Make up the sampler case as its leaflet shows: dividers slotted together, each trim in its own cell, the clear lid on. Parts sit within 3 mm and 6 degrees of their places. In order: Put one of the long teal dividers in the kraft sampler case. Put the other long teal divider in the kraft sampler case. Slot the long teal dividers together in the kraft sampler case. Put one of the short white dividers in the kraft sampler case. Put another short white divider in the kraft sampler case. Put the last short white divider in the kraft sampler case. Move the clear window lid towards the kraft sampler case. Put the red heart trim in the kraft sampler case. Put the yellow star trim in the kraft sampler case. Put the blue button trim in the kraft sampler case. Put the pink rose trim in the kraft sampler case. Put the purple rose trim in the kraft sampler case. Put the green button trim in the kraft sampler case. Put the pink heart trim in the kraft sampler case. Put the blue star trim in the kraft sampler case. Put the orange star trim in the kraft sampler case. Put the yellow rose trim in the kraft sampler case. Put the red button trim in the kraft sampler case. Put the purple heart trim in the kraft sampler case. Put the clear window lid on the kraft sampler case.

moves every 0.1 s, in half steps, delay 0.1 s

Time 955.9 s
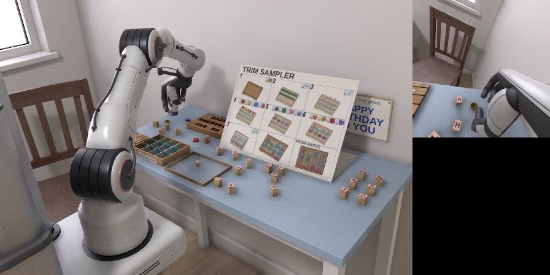C526 R449651617478597491456499590016t525540655i524593657m509562605r486557594l469555584e456560501

R498504499
hold
hold
hold
hold
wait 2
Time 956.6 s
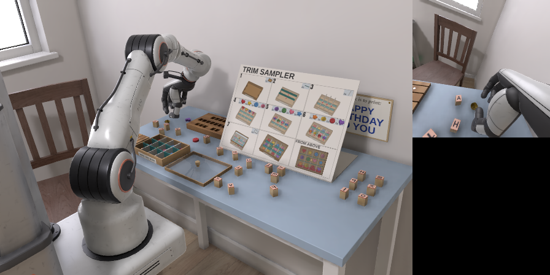C526 R449652617475597491455496589016t525540655i524593657m509562605r486557594l469555584e457561501

hold
R496498495
R492498494
R491498491
R491498491
R490498493
R492502494
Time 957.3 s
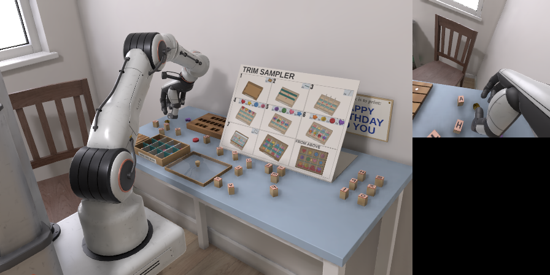C526 R447652616475597491455496589016t525540655i524593657m509562605r486557594l469555584e455559500

R496504495
R497508496
R499510497
R499510497
R501508498
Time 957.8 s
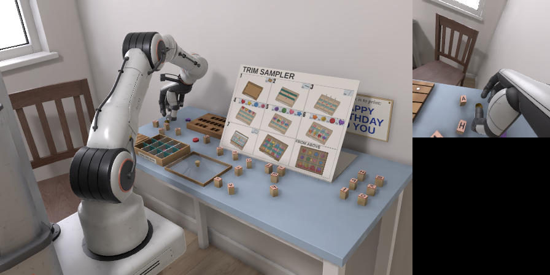C526 R446655615475597491455496589016t525540655i524593657m509562605r486557594l469555584e455560500

R501508498
R501508498
R499508497
R500508496
R500508496
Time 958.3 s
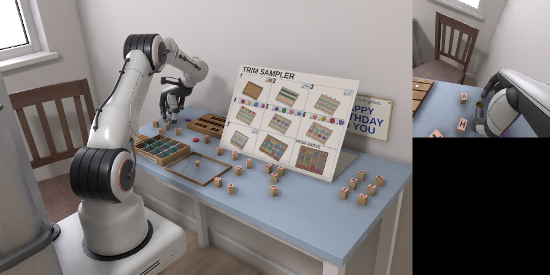C526 R446658615475597491455497589016t525540655i524593657m509562605r486557594l469555584e455561501

R501508498
R501506498
R499504497
R499498497
Rt499500500
hold
